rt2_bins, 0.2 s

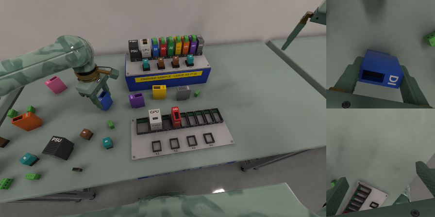R 452 -469 250, 0 0 -100, -70 -71 0, 110. L 518 189 52, 0 0 -100, -93 36 0, 56. Base. Head -7 55. Camera 155 -9 469, 57 -7 -82, -12 -99 0

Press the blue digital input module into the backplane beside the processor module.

0 128 128 128 128 128 128 0 126 125 149 128 128 119 150 128 128 128 128 128
